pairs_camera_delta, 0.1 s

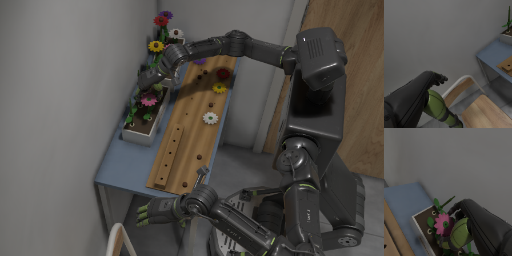R -163 -112 1703, -5 61 79, -98 11 -15, 38, tips 15 11 125, 15 84 126, 6 44 65, -10 42 57, -22 41 52. L -83 261 1283, -5 60 80, 97 23 -11, 96, tips 15 12 123, 21 -106 124, 4 -106 125, -13 -107 122, -28 -104 102. Base. Camera 2254, 5 -60 -80

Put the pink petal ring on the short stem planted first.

R: position x=+0 y=+1 z=+3 rotation rx=+0.0 ry=+0.0 rz=+0.0 grip=-15 thumb thumb_x=+0 thumb_y=+7 thumb_z=+0 index index_x=+0 index_y=-6 index_z=+0 middle middle_x=+0 middle_y=+0 middle_z=+1 ring ring_x=+0 ring_y=+0 ring_z=+0 little little_x=+0 little_y=+0 little_z=+0 | L: position x=+0 y=+0 z=+0 | base forward=+0 left=+0 turn_left=+0.0
